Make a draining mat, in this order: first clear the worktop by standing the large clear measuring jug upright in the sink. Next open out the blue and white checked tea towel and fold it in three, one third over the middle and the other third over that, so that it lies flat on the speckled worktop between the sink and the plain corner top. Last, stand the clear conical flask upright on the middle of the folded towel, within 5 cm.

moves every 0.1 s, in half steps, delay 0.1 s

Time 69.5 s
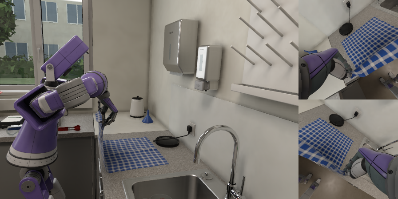C511 R445585510465593490589536526000t514543624i522548625m507551626r488547622e434533433 L415592608466593489411464472000t513461625i520449626m504448625r488453622e355558655

R506574500497504508500 L494572500498494506500
R518574503498504506500e517522509 L504572502498494506500
R532570508500504504500e519518515 L516564505500492502500
R541566513500504502500 L524560508500492500500
R545564513500506502500 L527558510500490500500
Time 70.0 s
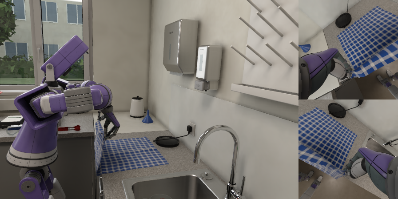C511 R448603511459591489588542523000t514543624i522548625m507551626r488547622e438539435 L415610608462591486414459468000t513461625i520448626m504448625r488453622e353562654

R547558513500506500500 L531554510500490500500e520516497
R547554513500508500500 L533548510500490500500
R547548513500508500500 L535540510500488498500
R547544513500508502500 L535538512500488500500
R547542513500508502500 L537534513502488498500
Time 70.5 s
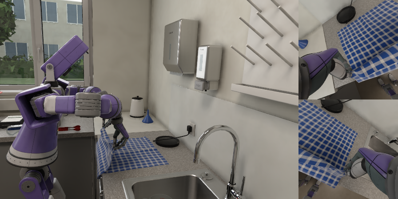C511 R459618514457590491588544518000t514543624i522549625m507551626r488547622e445545442 L423623610463591482418459461000t513461625i520449626m504448625r488453622e358567653

R547540513500508502500 L537532513502488498500
R545540513500506500500 L535532510500488500500
R541540511500506500500 L533532510500488500500
R533538510500506502500e514512525 L526528508500488500500
R528536508500508502500 L522528508500488498500
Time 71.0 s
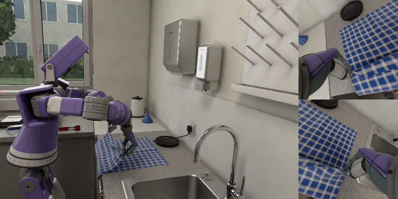C511 R471629518455589493588546512000t514543624i522549625m507551626r488547622e449550449 L432632613465591478422459452000t513461625i520449626m504448625r488453622e365572652

R520534505500506500500 L516524505500490498500
R516532503500506500500 L512522503500492500500
R512526503 L508516503500494500500
R508516503 L504512502
R502508500500502500500 L502506502
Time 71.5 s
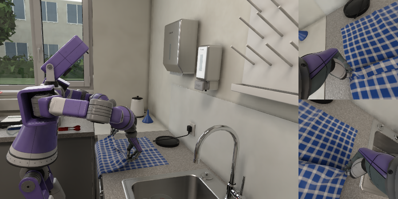C511 R476638519453588496588547508000t514543624i522549625m507551626r488547622e452554454 L436638614467591475427459446000t513461625i520449626m504448625r488453622e368576650

hold
hold
hold
hold
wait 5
R502502500500498504500
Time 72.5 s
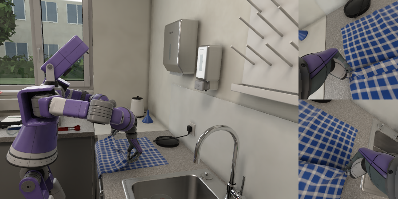C511 R477639519453588496588547507000t514543624i522549625m507551626r488547622e452554454 L437638615467591475427459446000t513461625i520449626m504448625r488453622e368576650

R504506502500498506500 L502500500t504481493i500511496m500503498r499496500
R506508502499496508500 L504500500t502498498i501493501m499491500r499488501
R506510502499494510500 L506500500t501515499i500482500m500482500r500479500
R508510501499494512500 Lt501519500i499479499r500477501
R506512498499496512500 L504500502t500518500i499483498m500487500r501486499
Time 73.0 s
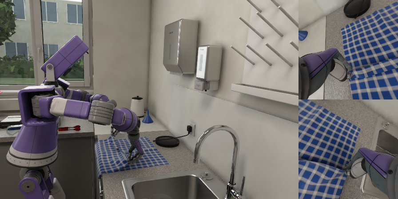C511 R478640520448585494584553510000t514543624i522549625m507551626r488547622e453556456 L437638615467591475427459446015t515468624i521439627m504435625r487436622e369576650

R506510500499494510500 L504496502t500508500i500492499m500494500
R506510500499494510500 L506490500502502498500
R506510500497494510500 L506478500504506494500r500499500
R504512500497494510500 L506468500507510490500
R504510502497494510500 L504462502507514488500
